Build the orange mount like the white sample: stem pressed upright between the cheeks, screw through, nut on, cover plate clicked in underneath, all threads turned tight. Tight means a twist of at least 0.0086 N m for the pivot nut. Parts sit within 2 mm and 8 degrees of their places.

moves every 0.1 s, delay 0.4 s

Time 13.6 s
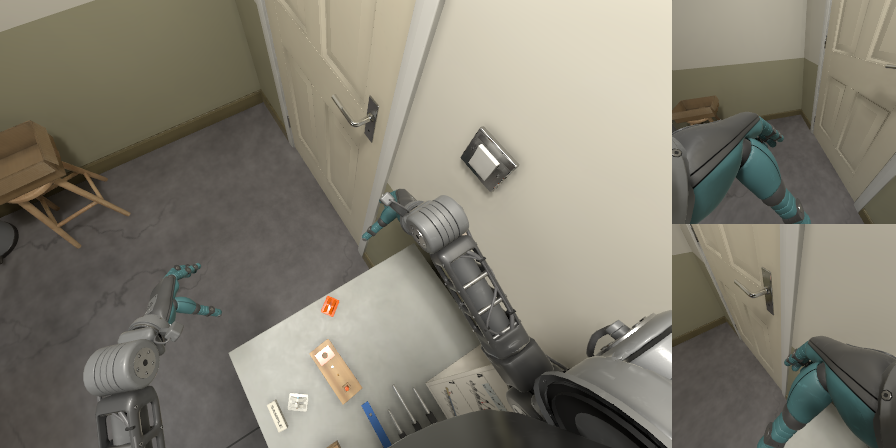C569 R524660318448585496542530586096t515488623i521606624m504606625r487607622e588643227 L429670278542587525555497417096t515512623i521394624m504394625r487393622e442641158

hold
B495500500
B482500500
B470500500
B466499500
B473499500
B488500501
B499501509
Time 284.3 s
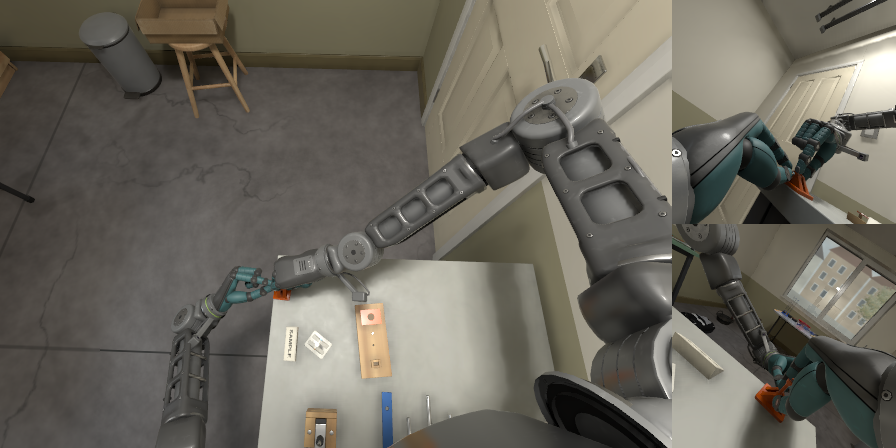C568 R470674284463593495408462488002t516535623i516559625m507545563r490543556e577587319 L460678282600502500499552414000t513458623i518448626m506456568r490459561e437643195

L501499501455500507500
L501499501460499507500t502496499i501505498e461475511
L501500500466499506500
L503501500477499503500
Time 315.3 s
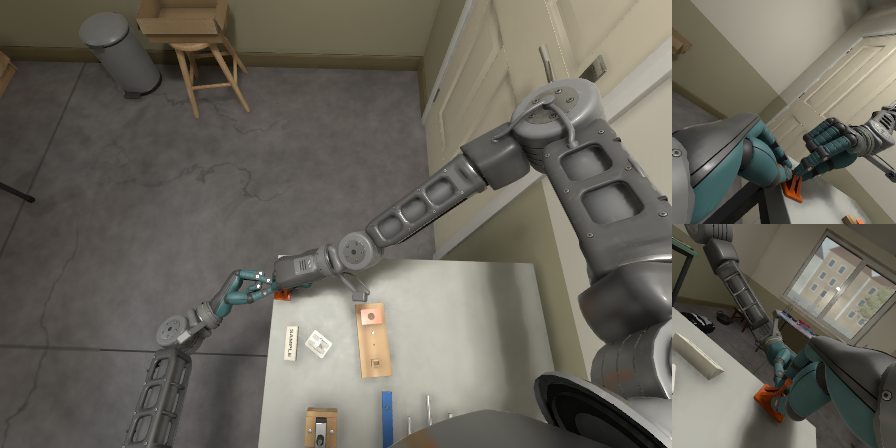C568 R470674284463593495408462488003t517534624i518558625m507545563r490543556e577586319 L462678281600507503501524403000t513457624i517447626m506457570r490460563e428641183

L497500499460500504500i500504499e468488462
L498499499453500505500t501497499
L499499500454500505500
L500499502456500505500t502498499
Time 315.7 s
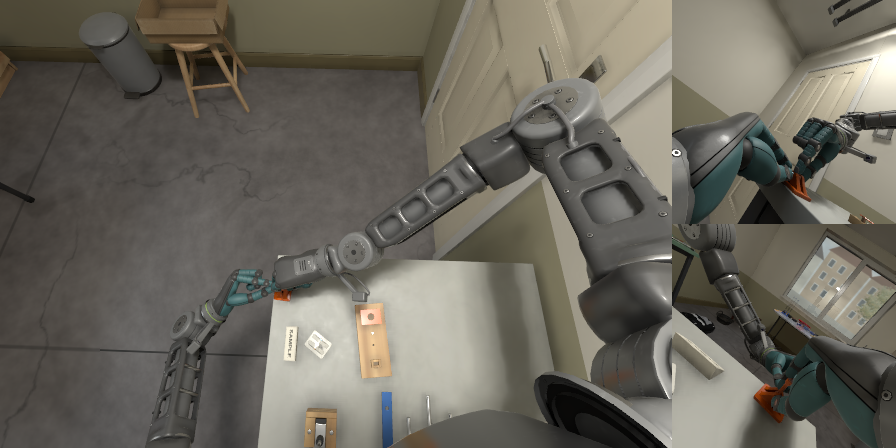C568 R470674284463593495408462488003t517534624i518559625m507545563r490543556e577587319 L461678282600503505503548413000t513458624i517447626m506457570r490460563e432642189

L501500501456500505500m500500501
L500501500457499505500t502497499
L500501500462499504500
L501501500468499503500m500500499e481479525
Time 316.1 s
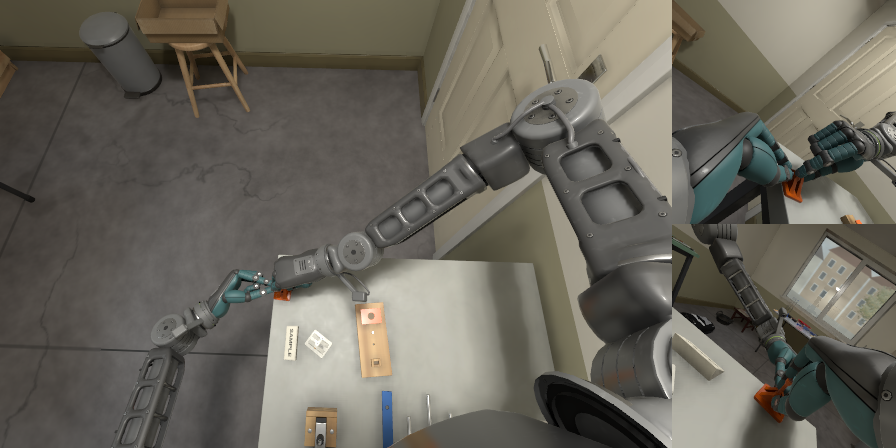C568 R470674284463593495408462488003t517534624i518559625m507545563r490543556e577587319 L460679281599512499501488401000t513458624i517447626m506457570r490460563e416634177

L504501499480500502500
L506500499494500501500i501502499
L506500498511500499500
L505500498524500497500t502497499i501504499
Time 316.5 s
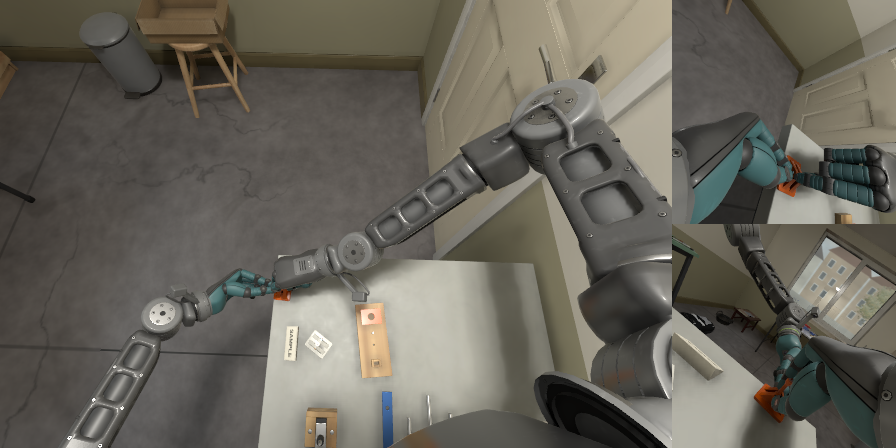C568 R470674284463593495408462488003t517534624i518559625m507545563r490543556e577587319 L460679282598516491504434425000t513459624i517448626m506457571r490460563e400621184

L505500498532500495500
L505500499537500495500t502496499i500502499
L504500499539499496500i500503499
L503501499540499496500i499500500
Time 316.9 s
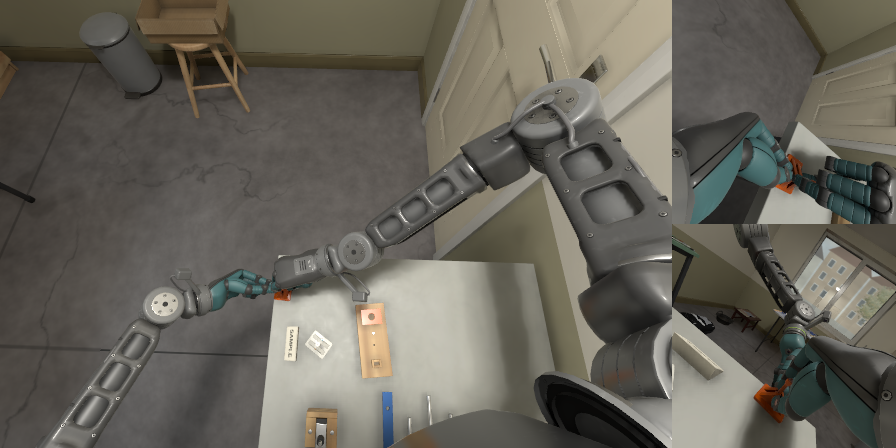C568 R470673284463593495408462488003t517534624i518558625m507545563r490543556e577587319 L461678282598516490505427432000t513459624i518449625m506457570r490460563e398619187

L502502499541499495500i500501500
L502502499542499495500i500502499
L502501498543499495500t502495499i500504499
L501501498542499495500
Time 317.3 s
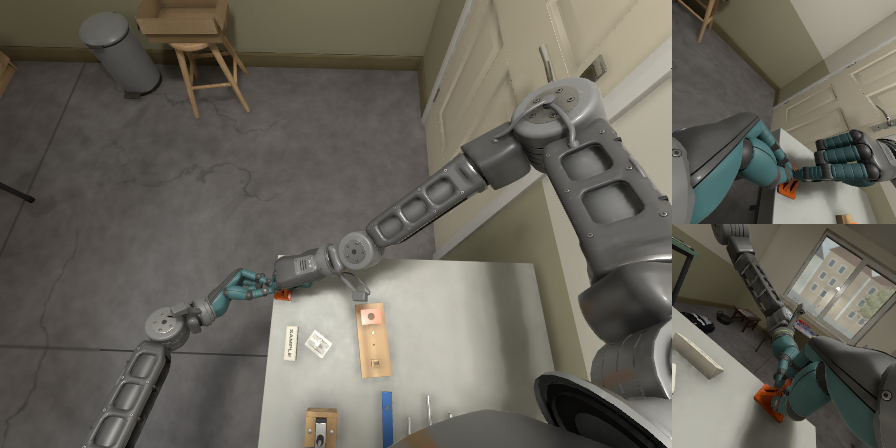C568 R470673284463593495408463488003t517534624i518558625m507545563r490543556e577586319 L462678281599514497502468405000t513459624i518451625m506457570r490460563e409629178

L499501499529499496500
L497501500
L496501500486499501500e487496486
L496500500464500504500
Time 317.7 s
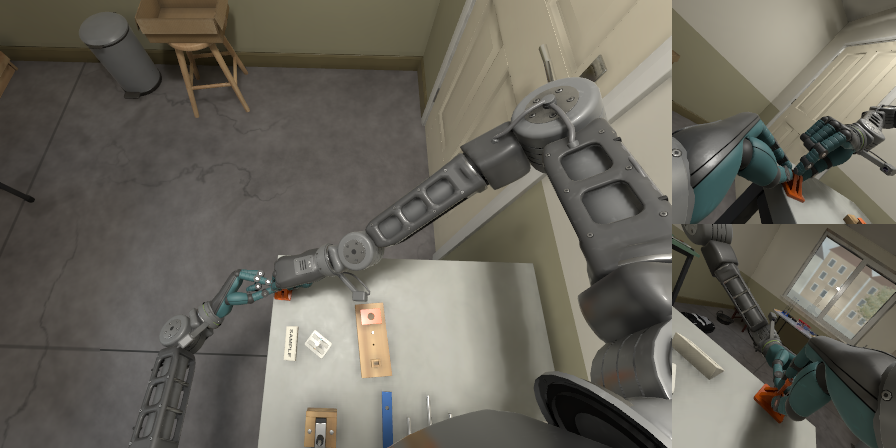C568 R470673284463593495408463488003t517534624i518558625m507545563r490543556e577586319 L462678281600507503501527404000t513458624i517448626m506457570r490460563e427640181

L497500499454500505500
Rt504517495 L499500500454499505500t502496499i501504499
L501499501455499504500
L501499501456500504500e452465508
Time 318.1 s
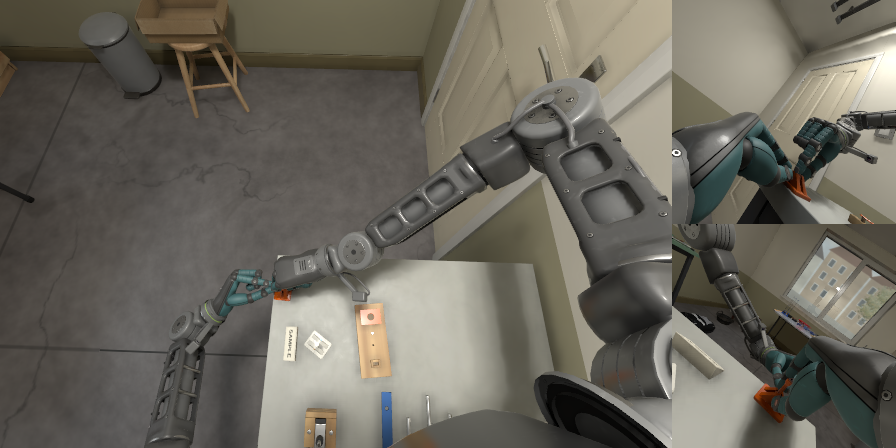C568 R470673284463593495408463488003t517534624i518559625m507545563r490543556e577586319 L461678282600504504502542409000t513458624i517448626m506457570r490460563e430641187

L500500501456500504500t502496499i500503499
L499501501460499504500t502497499m500500501
L501501500466499504500
L503501499477500503500t502497499i501501500r500500501
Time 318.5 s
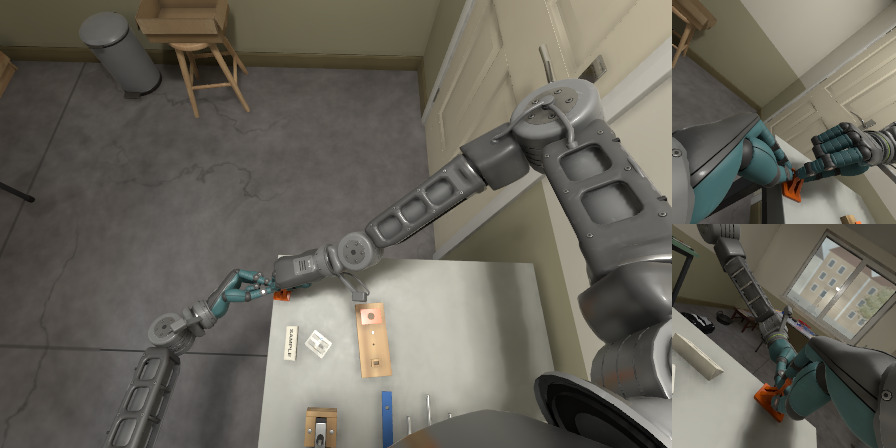C568 R470674284463593495408462488003t517534624i518559625m507545563r490543556e577587319 L461679281599513498501477403000t513459625i517448626m506457570r490460563e412632177

L506500499489500501500t502497499m500500501
L506500499505500499500r500500501
L505500499521500497500t502496499i500504499
L505500498531500496500i500503499m500500499
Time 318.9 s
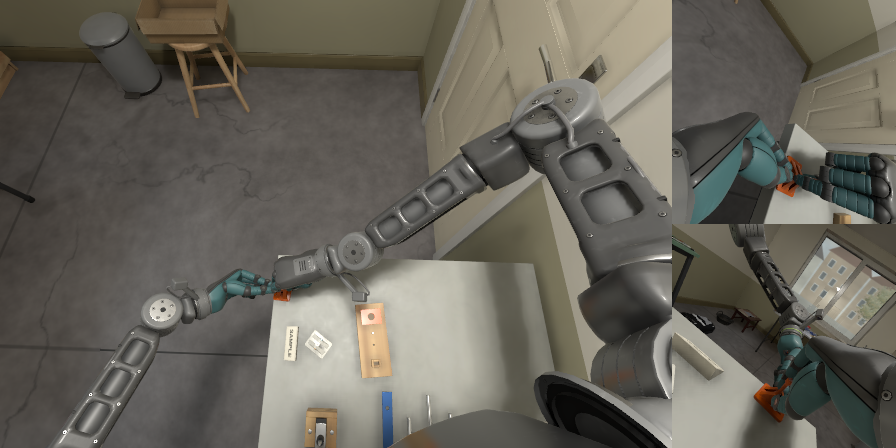C568 R470674284463593495408462488003t518535624i518559625m507545563r490543556e577587319 L461679282598516491505428430000t513460625i517449625m506457571r490460563e398619186

L505500498536500496500t502496499r500500499
L505501498538500496500t502496499
L504502498540499495500t502496499i500504499
Rt501516494 L504502498541499495500
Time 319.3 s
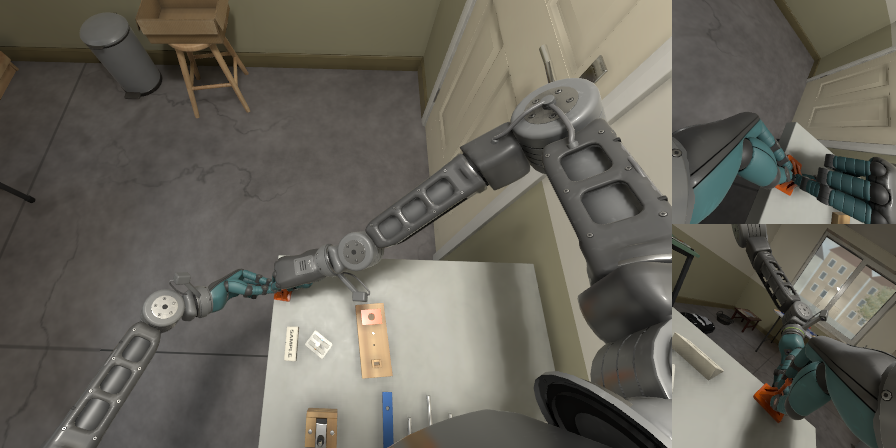C568 R470674284463593495408462488003t518534624i518559625m507545563r490543556e577586319 L461678282598516492504436423000t513459624i517449626m506457572r490460564e401622183

L504502498542499495500t502496499
L503501498543499495500e540521521
L502501498543499495500m500500499
L500501499533499496500
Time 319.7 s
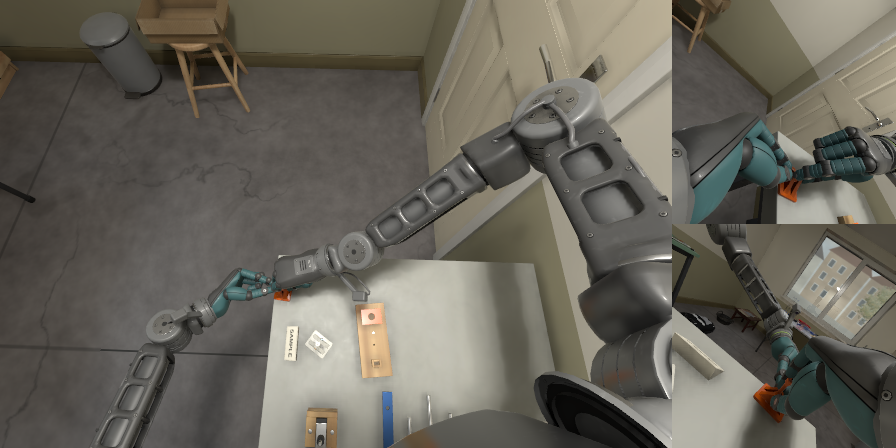C568 R470674284463593495408462488003t518534624i518559625m507545563r490543556e577586319 L461678282599513498501478402000t513458624i517448626m506457571r490460563e412632177

L497501500517499497500t502497499
L496501500506499499500i501503499
hold
hold
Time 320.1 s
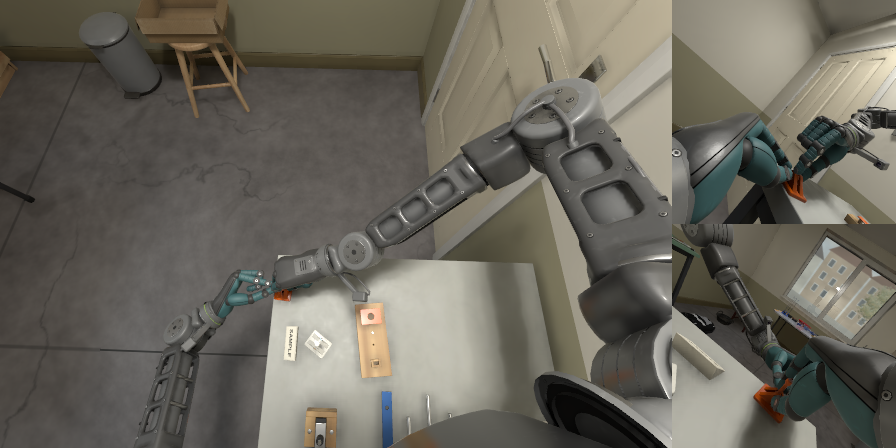C568 R470674284463593495408463488003t518534624i518558625m507545563r490543556e577586319 L462678281600505504502538407000t513458624i517448626m506457571r490460563e429641185

Lt501498499i499500500m500500501
Lm500500502r500500501
Lt501497499i500501500
hold
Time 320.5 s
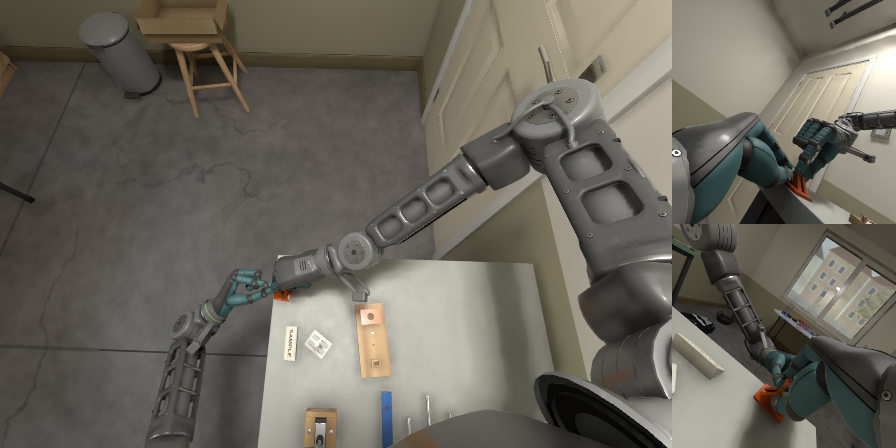C568 R470674284463593495408462488003t518534624i518558625m507545563r490543556e577587319 L461678281600502505503552414000t514459624i518449626m506457570r490460563e431641190

L499501499t501497499i501503499m500500499r500500499
hold
L499501499
hold
hold
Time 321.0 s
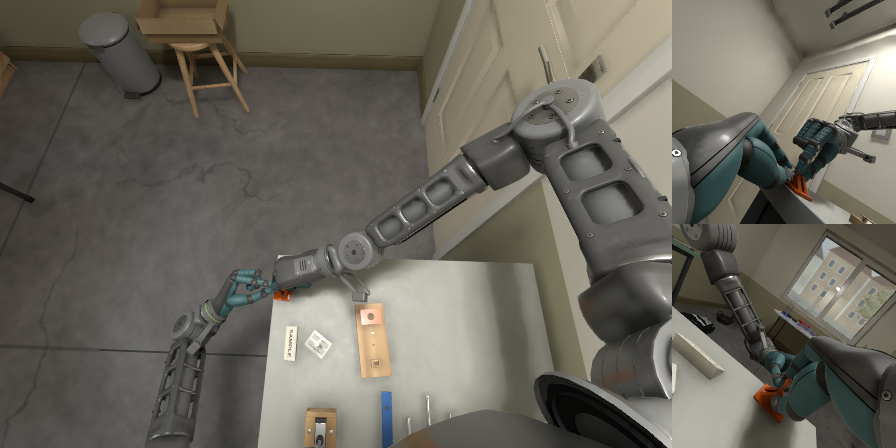C568 R470674284463593495408462488003t518534624i518558625m507545563r490543556e577587319 L461678281600502506504552414000t514459624i517448626m506457572r490460564e431641190

L499500500480501502500
L498499500460501504500
L498499498452500505500i500502499e458481462
L500500500453499505500
L501499501455500505500
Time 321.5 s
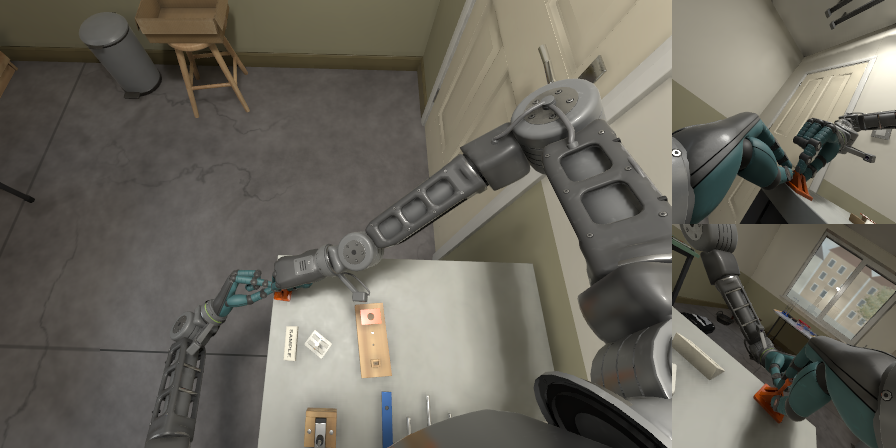C568 R470674284463593495408462488003t518534624i518558625m507545563r490543556e577587319 L461679282600503505503549413000t514458624i518448626m506457571r490460563e431641190

L501500501456500505500
L500500501457500504500
L500501500461500504500
L501501500467500504500
